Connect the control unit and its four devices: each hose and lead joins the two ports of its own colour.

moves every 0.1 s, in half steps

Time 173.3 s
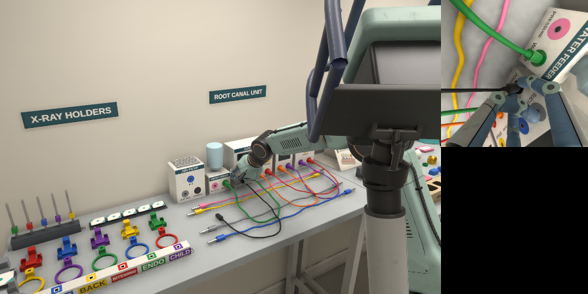C522 R518633495473577558467436569026t500528602i516505645m484506647e585556393

Ri507523504m499508498
R496498509i510523503m492508498
R496486501500498502500
R495470489500492502500
R490462474500478500500i504498500m498494501
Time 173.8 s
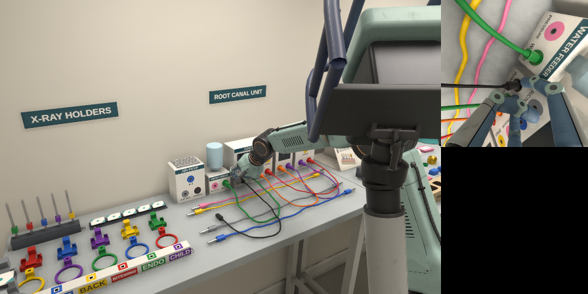C522 R518631494471577557466436569033t500528603i518510646m479512644e586555391

R481466461498462500500i504491498m501492501
R471474453498452498500i500487498m503495501
R464478449498444498500i497498500m503501501
R458484448498440500500i496504501m503503501
R454490451498440500500
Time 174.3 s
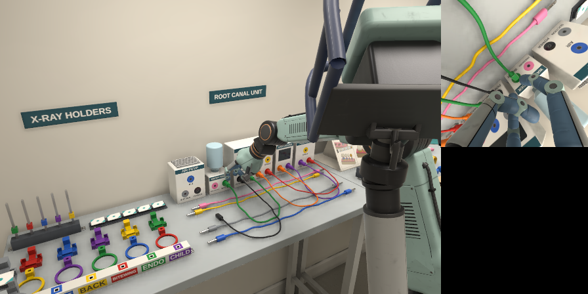C522 R510623481450578538438437547032t500528603i520507646m480509646e589553388

R453494453498440498500i498503500
R450496452498440498500m501501500
R451500454500440498500
R449504456500440498500
R447508456498440498500
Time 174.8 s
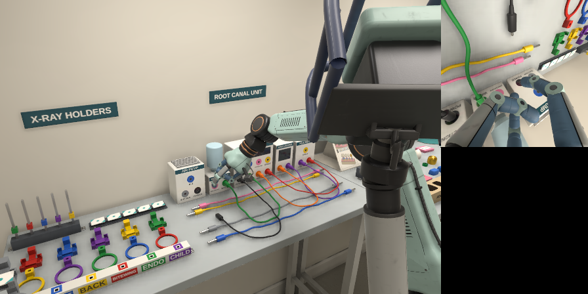C522 R496623468439579506421439507031t500528603i519510646m482510647e584557394

R450510458498444498500
R453514463500446500500
R458518468500452500500
R468520476500464500500
R478520482500478500500
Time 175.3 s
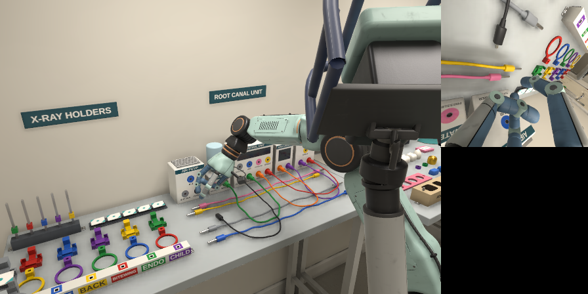C522 R484627458444580478425440471031t500528603i519510646m482510647e574566404

R488518490500488500500
R495514495
R498510498
hold
hold
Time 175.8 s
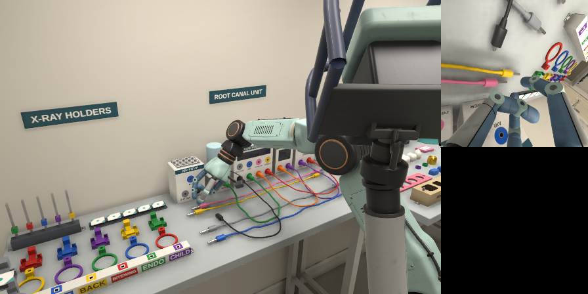C522 R482630456445580475427440467031t500528603i519510646m482510647e572568405

hold
hold
R504510501500496500500
R509520502500490500500
R509530502500488500500
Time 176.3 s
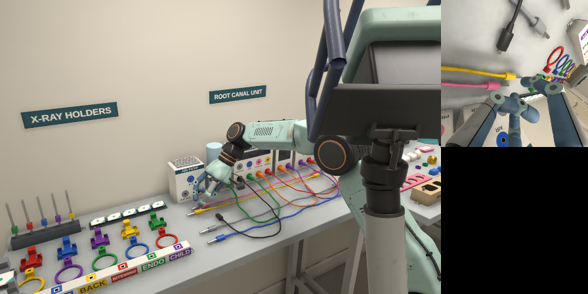C522 R483633456446580473429440464031t500528603i519510646m482510647e572569406

R505536503500490500500
R502532502500494500500
R500528500
R500520500
R500514500
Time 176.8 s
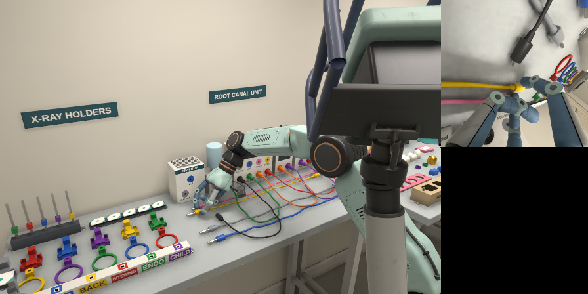C522 R484640456447580471430440461031t500528603i519510646m482510647e570571408

hold
R500502500
hold
hold
hold
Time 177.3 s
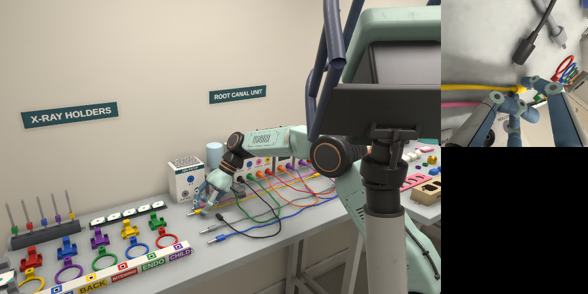C522 R484641456447580471430440461031t500528603i519510646m482511647e570571409

hold
Ri491495501m508495500
Ri484492495m516491494
Ri483491493m517490493
Ri480489488m519490489
Ri479491487m521492487
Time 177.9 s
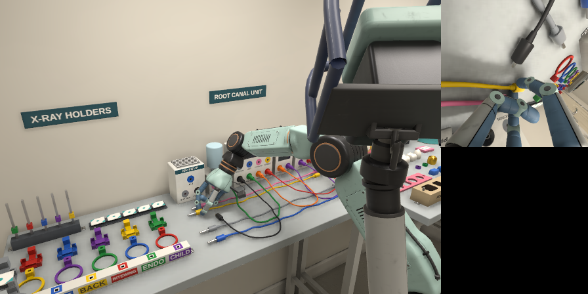C522 R483641456447580471430440461021t500528603i513504646m487504646e570571409

Ri480493488
hold
Ri480495489m520496489
Rt500500499
hold
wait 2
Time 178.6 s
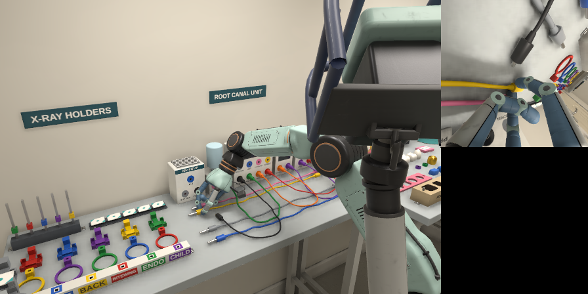C522 R483640456447580471430440461020t500528602i513503645m488502645e570571408

R493498495
R483488487
R470474478498502500500
R460462470498506502500
R447450465497508505500
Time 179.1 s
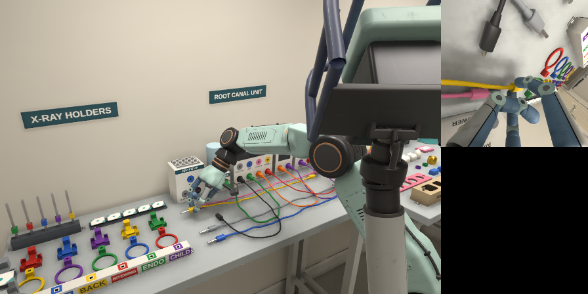C522 R476634451446579472430439464020t500528602i513501645m488501645e569570406

R436440461496510509500
R429430457493512514500
R425420457492512518500
R430414462492514520500
R432408464492514520500
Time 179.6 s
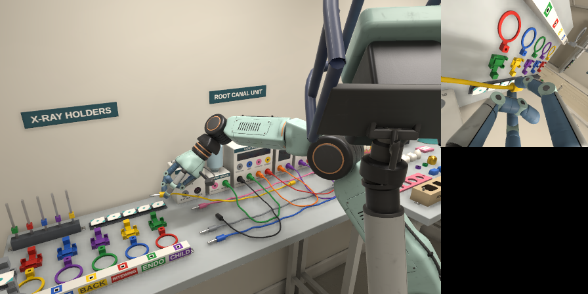C522 R456613441432569474436427476020t500528602i513501645m488501645e566568401

R442402468493514522500
R449396473493516522500
R462388478494514520500
R473384481496514517500
R483386487496514517500
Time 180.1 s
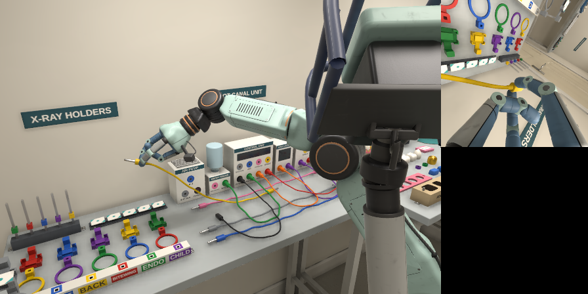C522 R445586435419556480446417487020t500528602i513501645m488501645e565566397

R492380492496512517500
R497380495496512519500
R499382496497514521500
R501384496497514523500
R501380496497514525500
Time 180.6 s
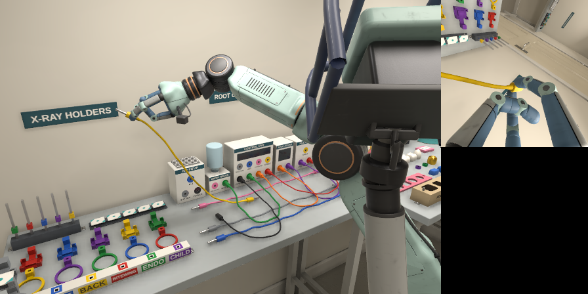C522 R444553433409539489461408496020t500528602i513501645m488501645e565565394

R499384494498514527500
R497386497498516529500
R502384498499518531500
R509384502499520531500
R525390511500524529500
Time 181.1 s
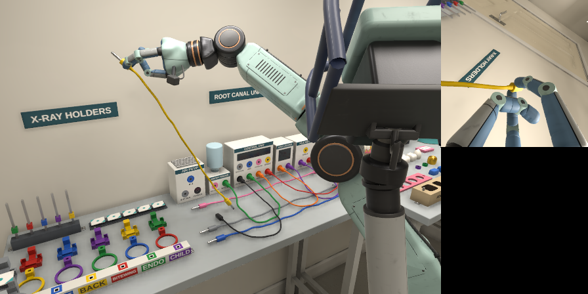C522 R445518433401512506488401501020t500528602i513501645m488501645e563565392

R544402521501528522500
R573432531502530510500
R593468541500530498500
R607500546497530488500
R604526544494528483500
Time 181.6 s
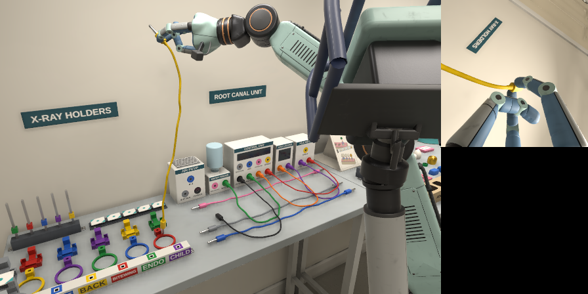C522 R465506442405509530492400503020t500528602i513501645m488501645e581554384

R597546542494528481500
R592556537492528481500
R590568535489528480500
R587574532489528480500
R582580529490526482500
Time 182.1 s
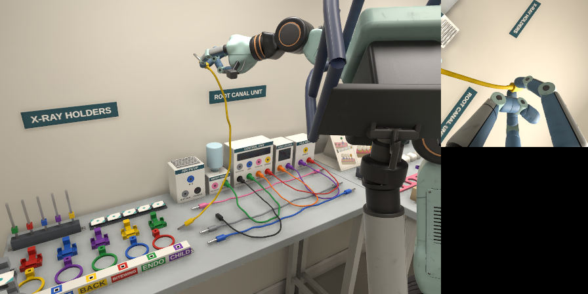C522 R493525454420528553477404516020t500528602i513501645m488501645e603547373

R579580525488524482500
R577582526488524482500
R579584523486524483500
R581584523484522483500
R581582523483520481500
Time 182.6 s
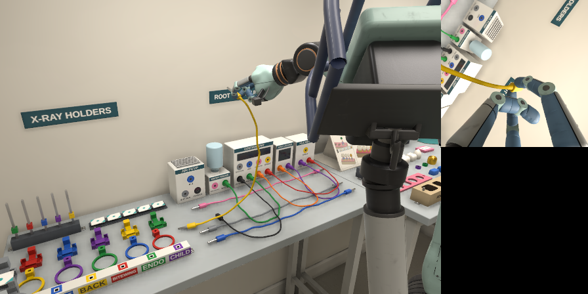C522 R513545459435544563469410531020t500528602i513501645m488501645e613546363

R579584523483518481500
R577582524484516483500
R578586528482516484500
R574584530482516485500
R572586537482514485500
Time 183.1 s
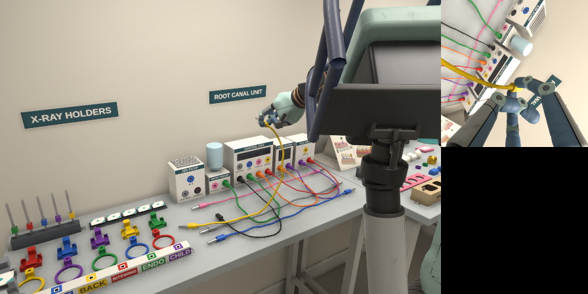C522 R535569466453562563463421550020t500528602i513501645m488501645e612546355

R565586543483512487500
R559588552483512487500
R550590560485510489500
R540588567488510490500
R533586573488508490500
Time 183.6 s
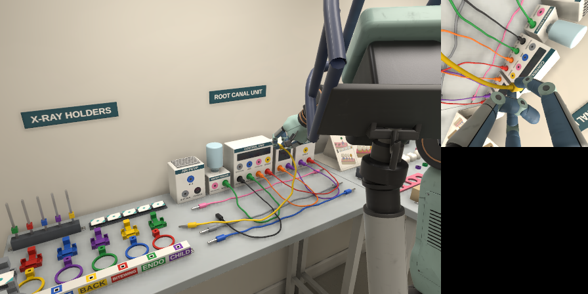C522 R552596483466576556462435565020t500528602i513501645m488501645e602546363

R524580572490506492500
R519568565493506495500
R514554552493506497500
R508536537495504497500
R503524524
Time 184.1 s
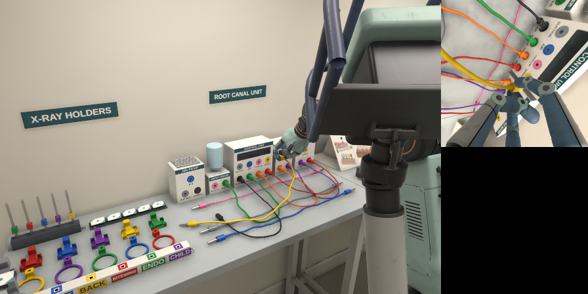C522 R557611497472581552462441571020t500528602i513501645m488501645e596549380

R503512514
R501506506
R500502502
hold
R500500500
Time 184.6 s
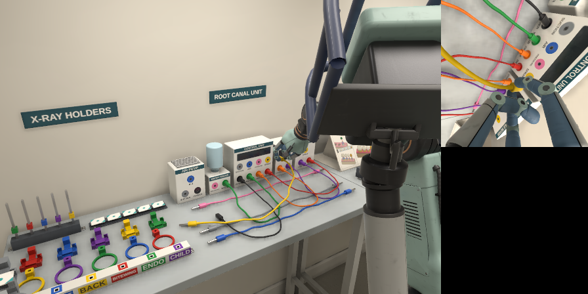C522 R557613499472581552462441571020t500528602i513501645m488501645e596550382

hold
hold
R493514506
R486528511502496502500
R485532514504494501500
R487526513507494503500
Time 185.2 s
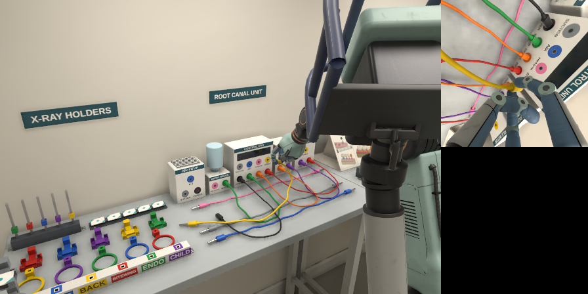C522 R555617501470580553461439569020t500528602i513501645m488501645e595551384

R490518512
R494510510
hold
hold
R500500500
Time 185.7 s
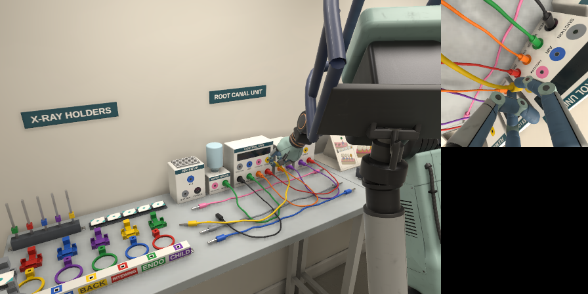C522 R553620503469578554461438567020t500528602i513501645m488501645e595551386

hold
hold
hold
R498500502
R497500507
R496500509
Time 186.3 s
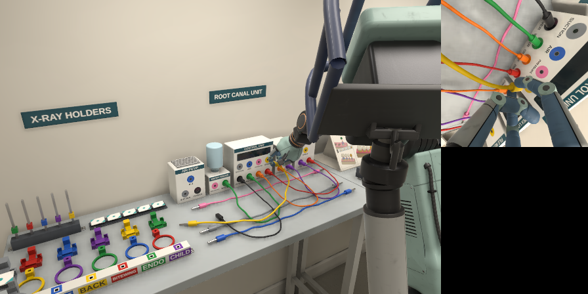C522 R553620503469578554461438567020t500528602i513501645m488501645e594552387

R495500507
R495500507
R494500510
R492500512
R494500512
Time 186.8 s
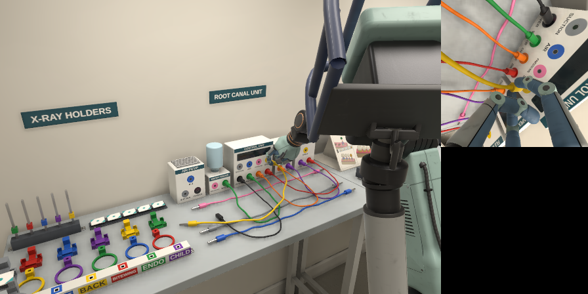C522 R552620506469578554461438568020t500528602i513501645m488501645e594553390

R496500509
R497500507
hold
hold
R496500509
R493500516
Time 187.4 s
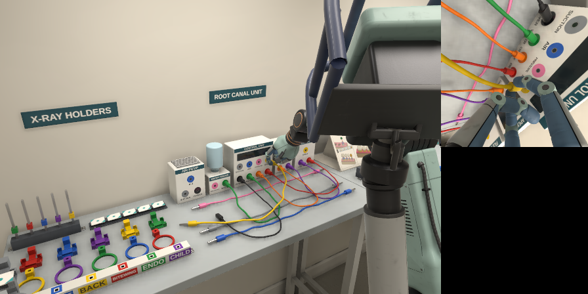C522 R551620507469578554461438568020t500528602i513498644m488498643e593553391

R490500519
R490502521
R493504514
hold
R499502504
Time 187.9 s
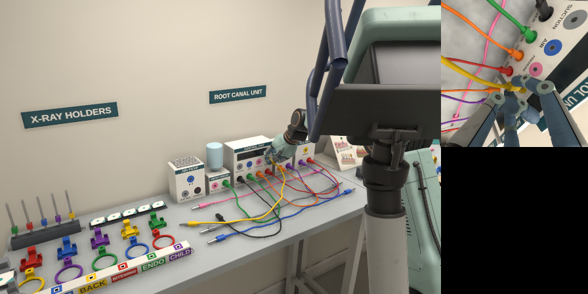C522 R550620509469578554460438568021t500528602i513495643m489495642e592555393

R502502500
hold
hold
hold
Ri509506499m491506499
hold
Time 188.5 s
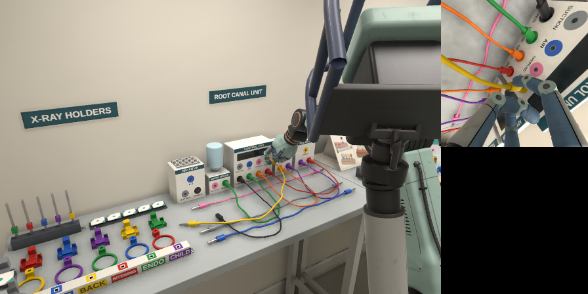C522 R550620509469578554460438567023t500528602i516498643m486498641e593554393

Rt500500501i509506499m491506499
R500500500i510508501m489508502
Ri502507503m497507504
Ri497506503m501506504
Ri494503503m504504503
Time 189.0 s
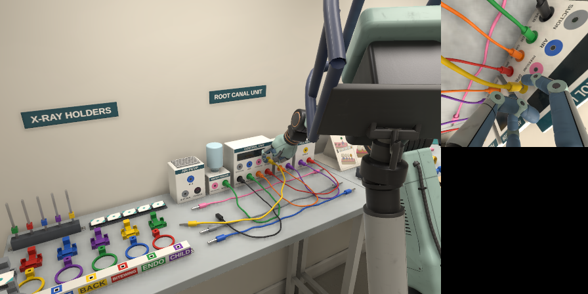C522 R550620509469578554460438567036t500529603i523508645m477508645e593554393

Ri495502502m504502502
Ri497501501
hold
Rm501500500
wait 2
R503502493
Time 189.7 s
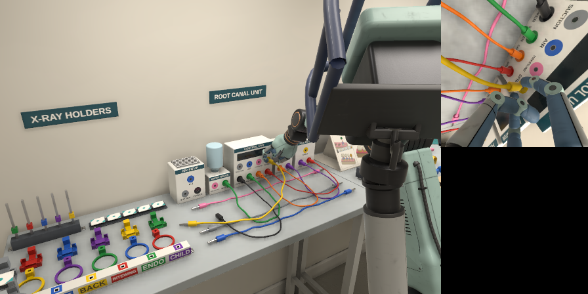C522 R550620509469578554461438567031t500528603i518510647m481510647e593554393

R507502486498502500500
R511504477498504500500
R515504474500506500500
R510504479
R506502488498502498500
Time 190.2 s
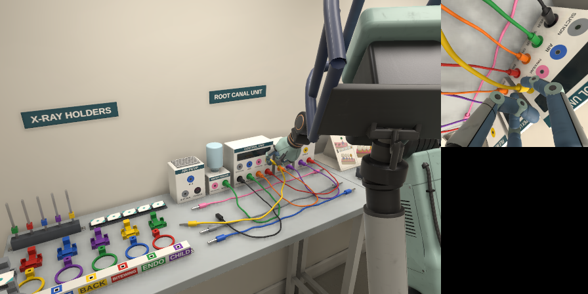C522 R552621504470578555463438569031t500528603i518510647m481510647e594552388

hold
R502500498
hold
hold
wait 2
Ri494497501m506497501
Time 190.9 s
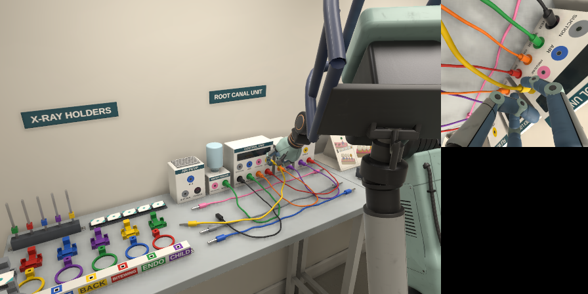C522 R553621503471579554463439570031t500528603i518510647m481510647e594552387

Ri493496500m507496500
Ri492495499m508496499
Ri490494496m510494496
Ri490494496m510494496
Ri490495495m510494496
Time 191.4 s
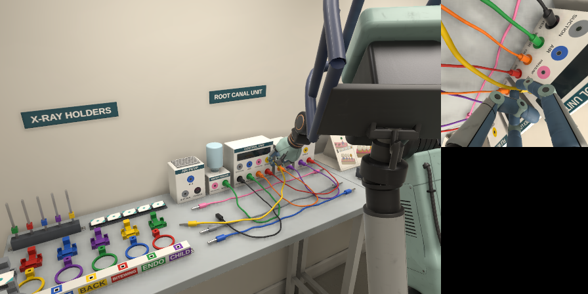C522 R553621503471579554463439570018t500529603i510505646m490505646e594552387

R500500500i489495494m511495495
Rt500500499m510496495
Rt500500498
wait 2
R500498500t500500501i489497494
R497496505502500500500
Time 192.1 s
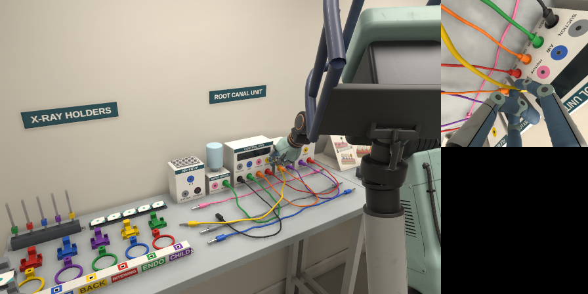C522 R553621504471579554463439570016t500528601i510503646m491504646e594552388

R496496509
R494496512
R491498514
R490498519
R488498521508500488500t500499497
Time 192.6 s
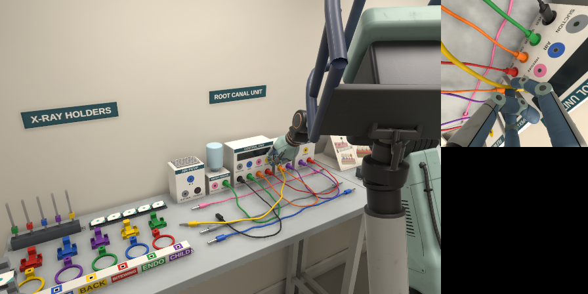C522 R552620506472579555462439569017t500528602i510495643m491495643e593553390

R487498523514502478500t500499498i490506498m509506499
R485498524505500495500i490509499m508509500
R486498528492500518500t500500501i489509498m509508499
R487498534486500530500
R485500534488500527500t500501502i492509500m508509500
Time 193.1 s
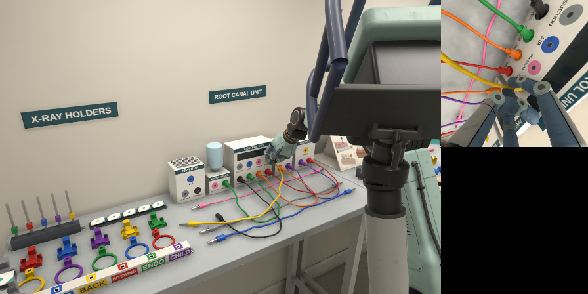C522 R549619510467579551466439572022t500528601i510489640m491489641e592555394

R486500528499500506500
R483500526510500490500t500499498
R483500524510500488500
R486502522507500494500t500499498
Ri494510502m505510502
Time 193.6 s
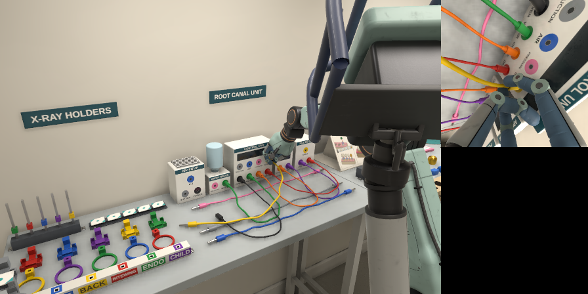C522 R548619512471580553463440570028t500527599i510483638m491483638e591556397

Ri494511503
hold
hold
R492504512511500487500
R492502510516500478500
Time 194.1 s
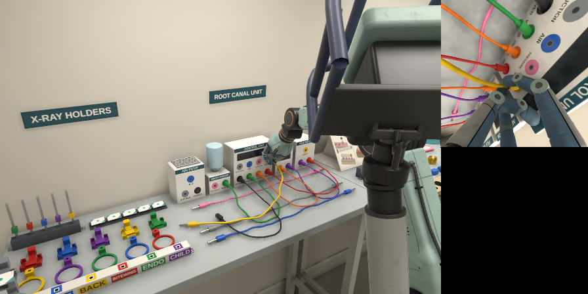C522 R548619512476579556459439568030t500527599i510482637m491482637e591556396

R493502514505500495500
R496502517492500518500
R496502519486500530500
R493502522488500529500
R490502521500500508500
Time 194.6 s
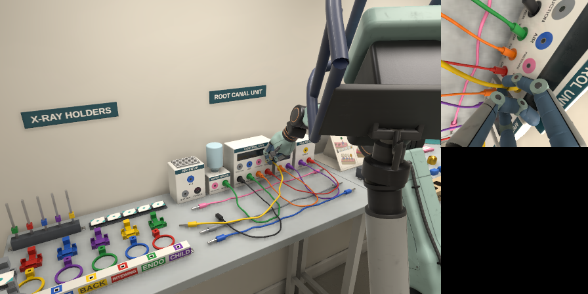C522 R548619513465579550468440573030t500527599i510481637m490482637e592557398

R488502521512500489500
R486500522511500487500
R489502523507500494500t500500501
Rt500501502
Rt500501502i497508503
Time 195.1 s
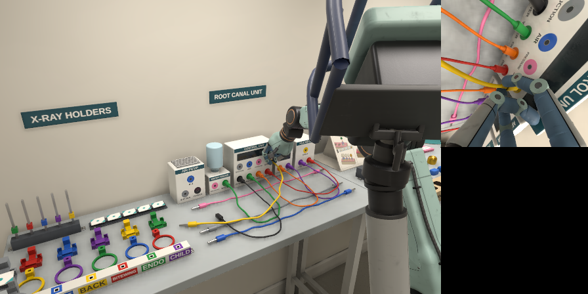C522 R548619512471580553463440571031t500528601i510481636m490481637e591557397

Rm504507502
Rt500499498
R490502521
R497502507
R505502495
R505502495
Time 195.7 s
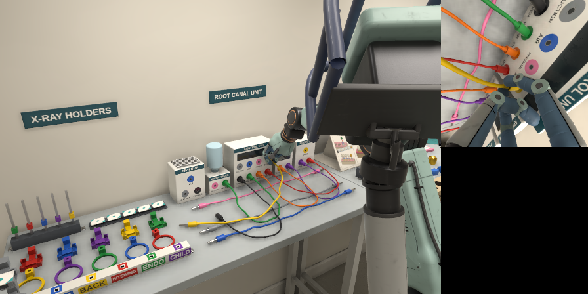C522 R548619511471579554463439570027t500527599i510484639m490485639e592556395

Ri495505500m504504500
R498500502t500501501i494502498m505502498
Rt500501502
Rt500501502i510504505m490504505
Ri508504502m492504502
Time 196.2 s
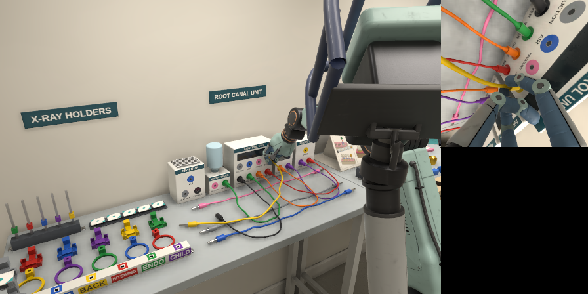C522 R549619511471579554463438569028t500528601i513486640m487486641e592555395

Rt500499498
Ri505506501m494506502
Ri504514504m496514504
Ri505514505m495514504
Ri502513504m499512503
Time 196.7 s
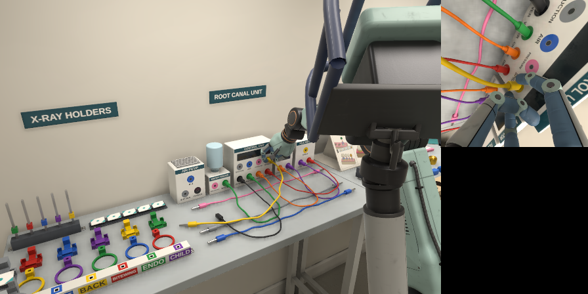C522 R548619512471579554463438569029t500527599i520499644m480500645e592555395

Rt500500501i499510503m501509502
Rt500501501i497507501m503507501
Rt500501502
Rt500501502i497505500m502505500
Rt500501502i497507500m502506501
Ri496509500m503508501
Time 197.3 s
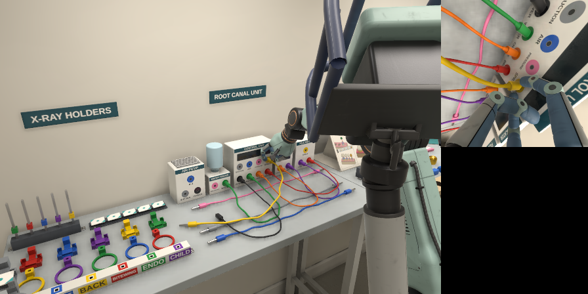C522 R549619511471579554463438569030t500528601i518509646m482509646e592555395

R498498500i497509501m502509502
R496486491500498500500i499509501
R490474476500494500500i502507502m499508501
R475470452500484500500
R459478435500474500500i503493500m498493499
